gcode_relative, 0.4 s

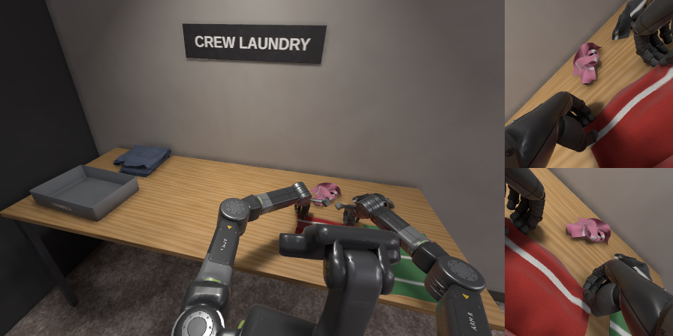R 748 -111 13, 2 1 -100, 98 17 2, 0, tips 16 46 119, 21 59 123, 4 58 122, -12 60 122, -28 62 109. L 742 80 15, 2 0 -100, -99 11 -2, 16, tips 15 -31 124, 21 -63 125, 4 -62 125, -13 -62 122, -28 -64 109. Base. Camera -109 71 733, 83 26 -50, 31 -95 2

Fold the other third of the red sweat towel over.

T1 G91 G1 X-3.6 Y-0.7 Z-0.2
T1 M100 (thumb) -0.3 3.5 -0.7
T1 M100 (index) -0.5 -4.5 -0.8
T1 M100 (middle) 0.2 -3.9 0.4
T1 M100 (ring) 0.0 -4.4 0.1
T1 M100 (little) -0.3 -4.2 0.0
T2 G91 G1 X-4.1 Y0.3 Z0.6 A0.0 B0.0 C0.0 S6.0
T2 M100 (thumb) -0.5 -6.1 -0.6
T2 M100 (index) 0.1 4.1 0.2
T2 M100 (middle) 0.0 4.2 0.1
T2 M100 (ring) 0.0 4.2 0.0
T2 M100 (little) 0.1 4.3 0.0
